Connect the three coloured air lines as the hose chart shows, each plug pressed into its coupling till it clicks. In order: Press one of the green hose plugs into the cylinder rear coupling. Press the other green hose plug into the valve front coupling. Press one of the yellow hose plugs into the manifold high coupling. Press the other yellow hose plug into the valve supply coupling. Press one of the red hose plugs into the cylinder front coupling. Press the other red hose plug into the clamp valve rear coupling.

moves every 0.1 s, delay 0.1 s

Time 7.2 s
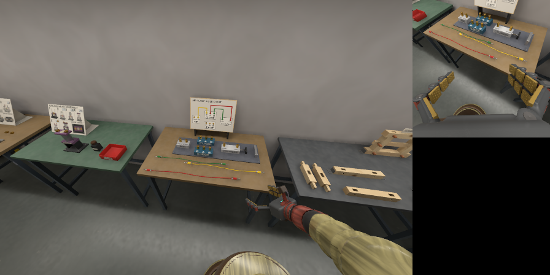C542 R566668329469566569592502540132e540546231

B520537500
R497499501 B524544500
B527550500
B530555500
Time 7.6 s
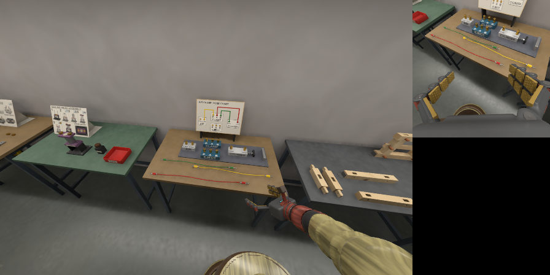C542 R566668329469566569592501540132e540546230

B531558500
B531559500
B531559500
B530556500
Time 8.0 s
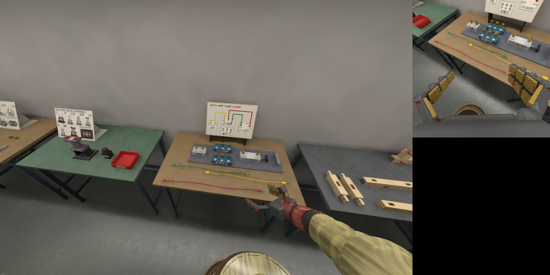C542 R567668329469566569592501540132e541545230

B528552499
B526547499
B522541500
B517533500
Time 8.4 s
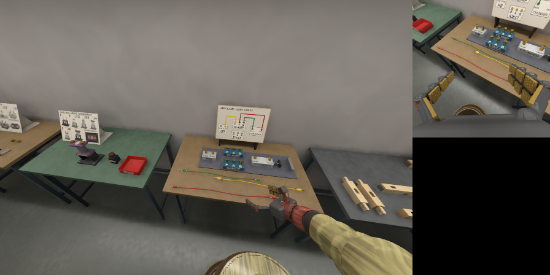C542 R568668328469566569592501540132e544545228

B512524500
B508514500
hold
hold
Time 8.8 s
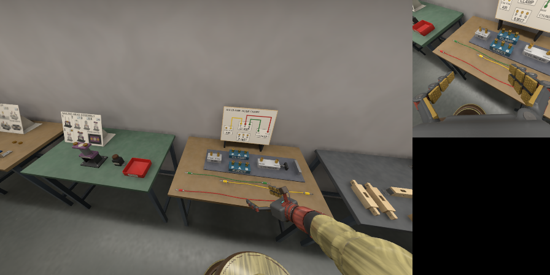C542 R568668328469566569592501540132e542545229

hold
hold
hold
hold
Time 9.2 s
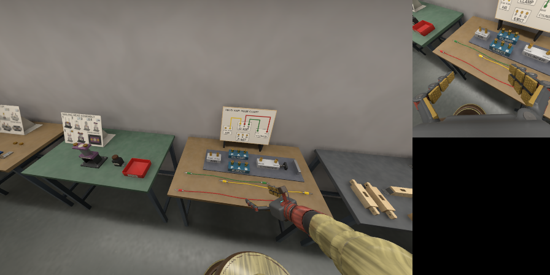C542 R567668329469566569592501540132e540546230

hold
hold
R508503508499497499460
R516508519497494498460
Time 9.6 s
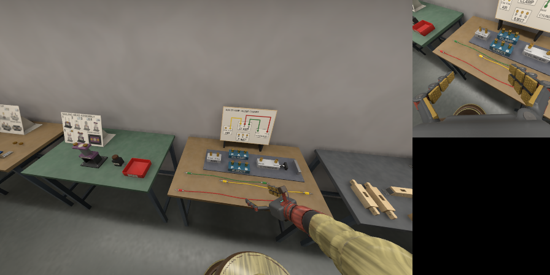C542 R567668329469566568591501540132e541546230

R523513529493489496460
R526515534490485494500
R527517536489483492460
R527517535489482490460
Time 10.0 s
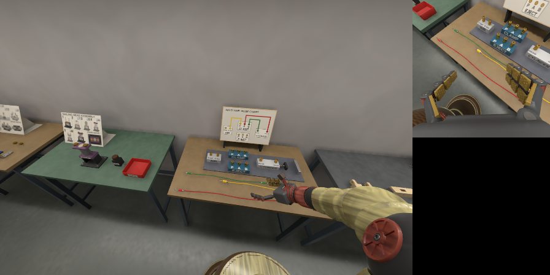C542 R577675342462576553582501557118e556545248

R527518534489483489460
R526519534490483488460
R525522533491484487460
R525525533491484486460
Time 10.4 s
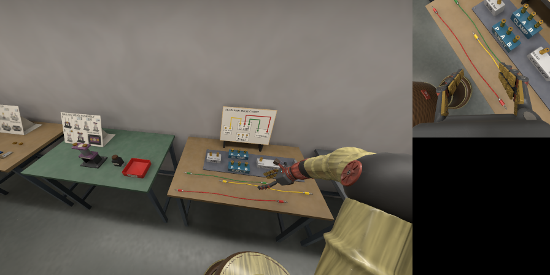C542 R589684357464589528563502577092e571550272

R524528531492484485460
R523530530493485484460
R521532528494485483463
R520533527495485482500
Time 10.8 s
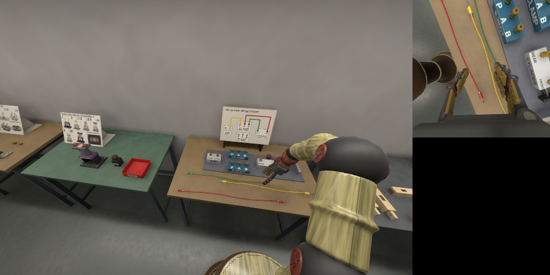C542 R601700372482598505541502591059e577563297

R518534524496486483500
R516533521498487484500
R512526515499489486500
R507518509500492490500
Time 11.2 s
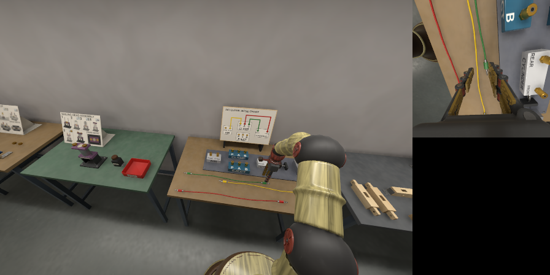C542 R609715381504600498522501597040e577574310

R504510505501495493500
R502505501500497496500
R500501501
R500500500501500499500
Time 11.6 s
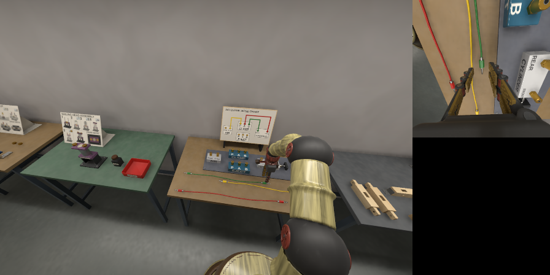C542 R610719383511599497517501599040e576578313

R500499500501500499500
hold
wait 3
R499497498
hold
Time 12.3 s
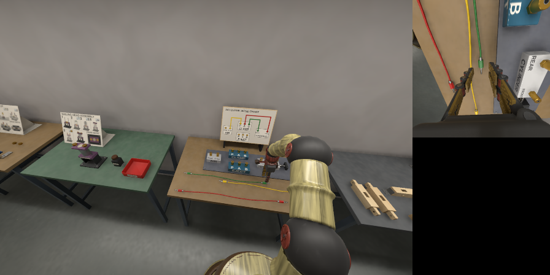C542 R611719383512599498517500599040e576577313

R499497498
hold
hold
hold
R498507499500500500492
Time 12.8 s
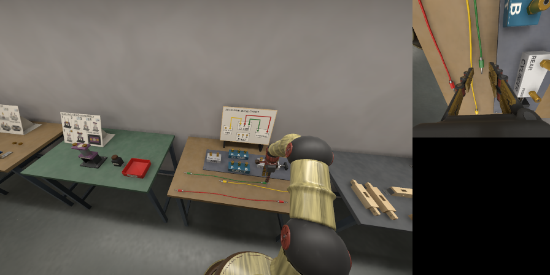C542 R610719383512599498517500599040e575577313

R497516499500499500500
R496521499
R497520500
R497517498500500500494
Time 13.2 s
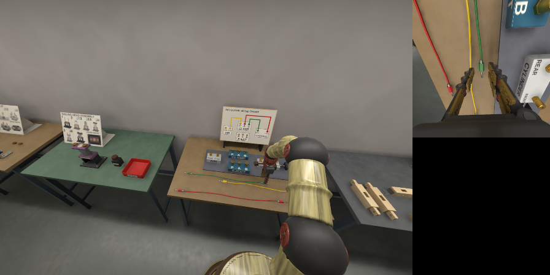C542 R610725383512599498516500599034e576581315

R498513498
R499510499
R500508499
R500505499
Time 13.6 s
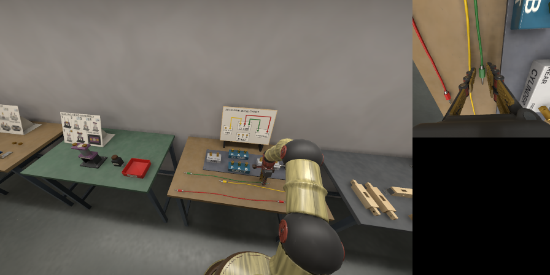C542 R609732383511599498516501599028e576585318

R500504499501500500472
R500503499
R499503499
hold
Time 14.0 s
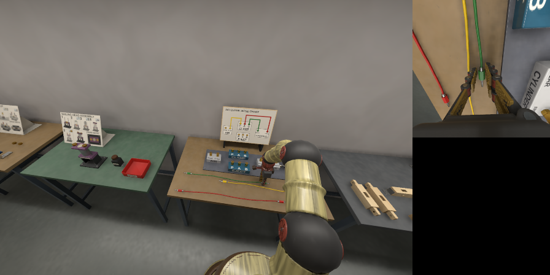C542 R609735383512599499516500599017e577587319

hold
hold
R499487499499501502500
R500474500498503504500
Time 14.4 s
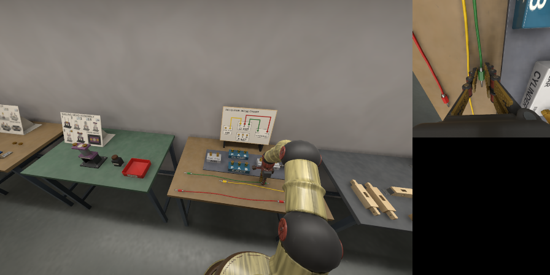C542 R609734383511599498516500599016e577586319

R501467502498507508500
R500468501497509513500
R499470501498510516500
R499472502499510516500
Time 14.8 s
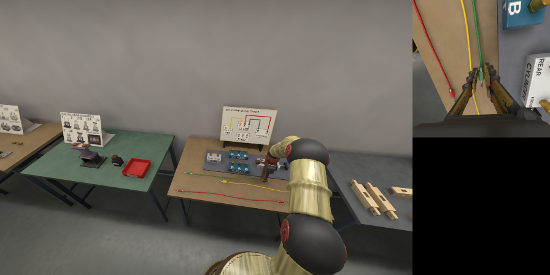C542 R609722384497600495526506596016e582581315

R499473502500510516500
R499474502500510516500
R500473503502510516500
R500473504503510517500
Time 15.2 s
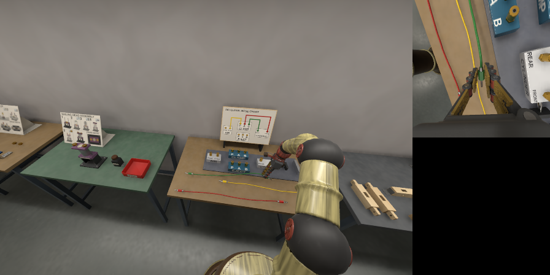C542 R609712385476597497537512592016e587580313

R500473505504509516500
R500474506505509516500
R500476507506510516500
R500476508507510515500
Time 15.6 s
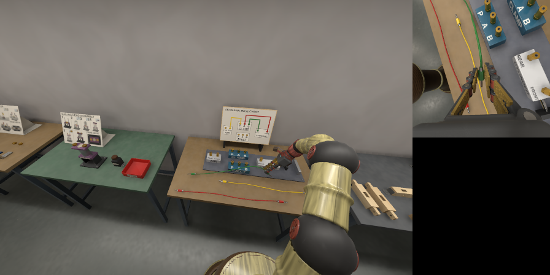C542 R609701388452587509547517587016e595580309

R501476510508510514500
R503477511509510513500
R504480512510510513500
R504482514510511513500
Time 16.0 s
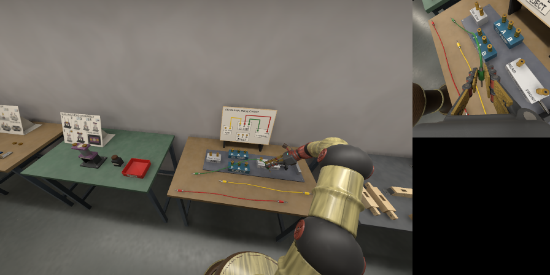C542 R610691393439574527556517581016e600580305

R505485517511511511500
R505488518512511510500
R506492519512512509500
R506495519512512509500
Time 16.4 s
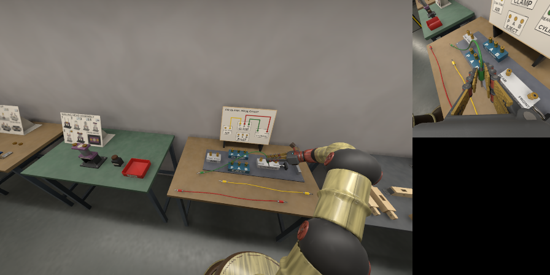C542 R613686400434560546565514575016e603582303

R506499519512512508500
R506501519513513507500
R505504518513513506500
R504507517513514505500
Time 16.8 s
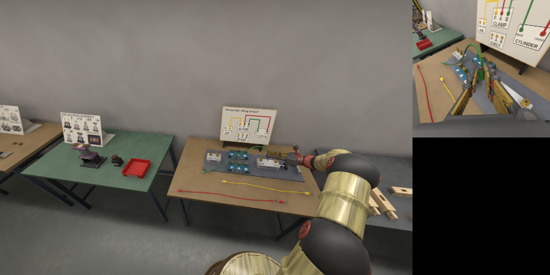C542 R616686409438542566576510565016e606587304

R503509516513514504500
R502511514513514504500
R501512513512514503500
R500513512511514502500
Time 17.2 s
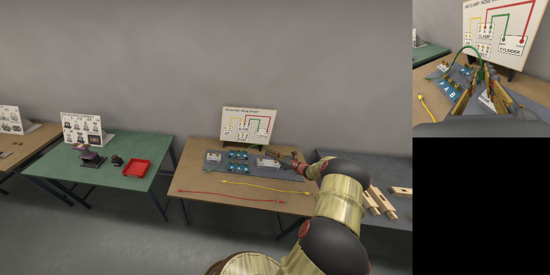C542 R619691417453522585588504548016e606597306

R499516512508511501500
R499519511505507500500
R499514507503504500500
R499507504
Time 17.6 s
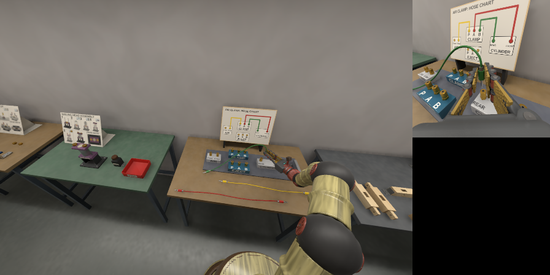C542 R619698422464512593593500536016e605604310

R498502501
R498500500
hold
hold
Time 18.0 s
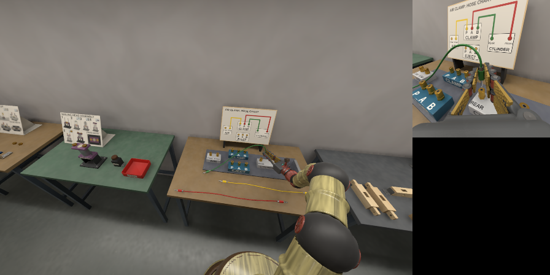C542 R619701423466511593594500535016e605607311

hold
hold
R498501500501500500500
R497504501
R496505501502500501500
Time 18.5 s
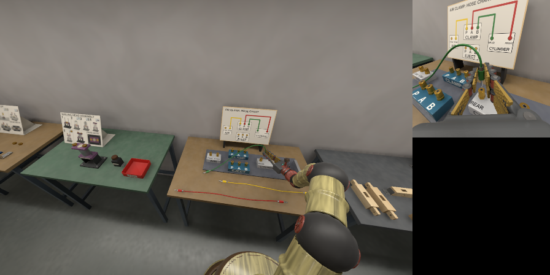C542 R619701424466511593594500535016e605607311

R497504501
R498505500
R499505499
R499504499
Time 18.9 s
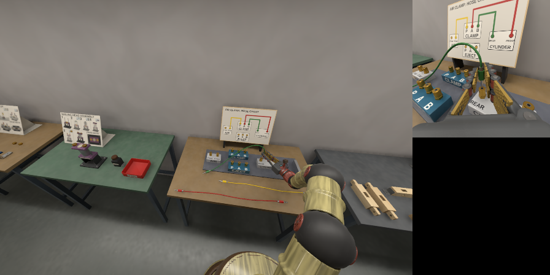C542 R618705424465509593594500535016e605612313

R499503499
R498504499
R498502499
R499500499
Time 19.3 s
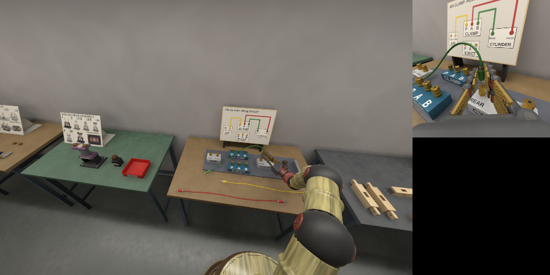C542 R618707424465509593594500535016e606613313

hold
hold
R499504499
R498508499
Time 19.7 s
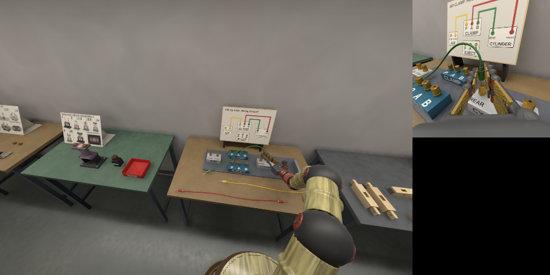C542 R618707425465509593594500535016e606614314

R498512498
R498515499498500499500
R498516500
R497520500
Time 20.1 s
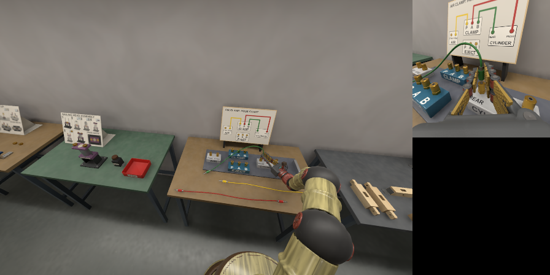C542 R619709426465507593594498535015e607618316

R497522500495501500500
R497522501
R497516501
R497511501496500500500
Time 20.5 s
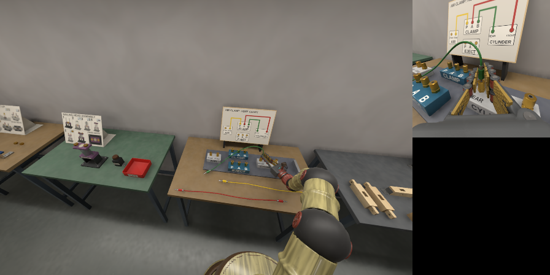C542 R620711427465506594594499535014e608620318

R497508502
R497505502
R497504502
hold
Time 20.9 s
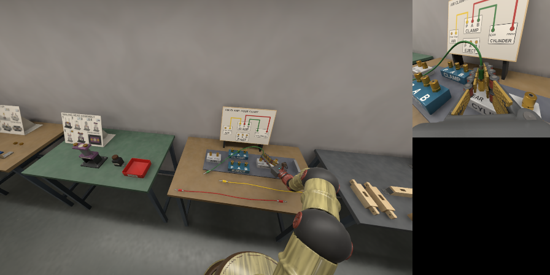C542 R619711426465507593593499536013e608619316

hold
hold
R497503503
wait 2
R497508503
R497512503
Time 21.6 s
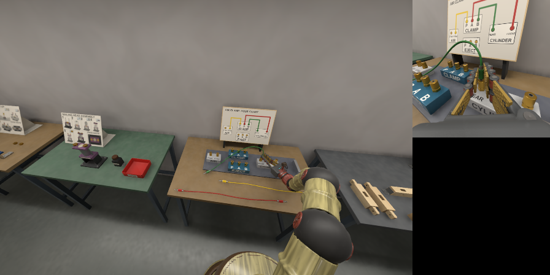C542 R619711425465508593594499535013e607618316

R497516503497501499500
R497519503
R496520503
R496518504
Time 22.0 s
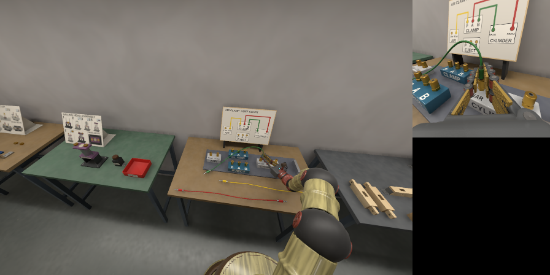C542 R620712426465506593593498536011e609621318

R496511505
R496504504496501500500
R496502504
R496500504
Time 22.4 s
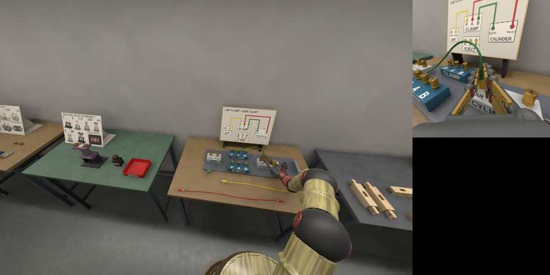C542 R619713425465507593594499535010e608620316

R496499504
hold
hold
hold
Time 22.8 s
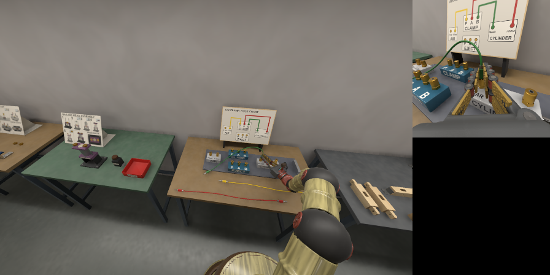C542 R619713425465509593594499535009e607619316

hold
R497499504500500500514
hold
hold
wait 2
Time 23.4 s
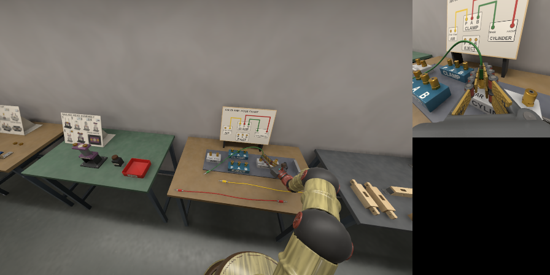C542 R619713424465509593594499535013e607619316

R497499503
hold
hold
R501497491
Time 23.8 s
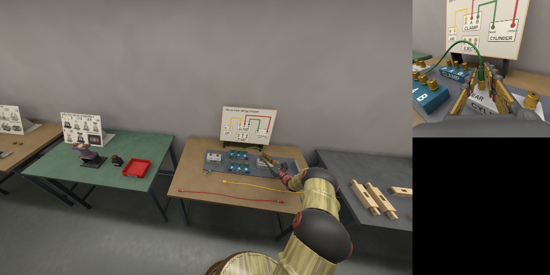C542 R618713425465509593594499535023e607619315

R506494480
R508486469501497497516
R505479463502492491500
R498474467503487484500
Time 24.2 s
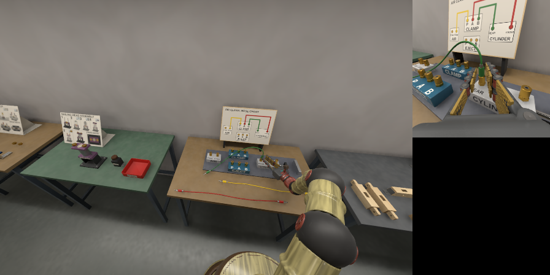C542 R620711417464509593593498536024e609615310

R489470479505482479500
R480471489507479476500
R476473492508478476500
R472476493509477476500
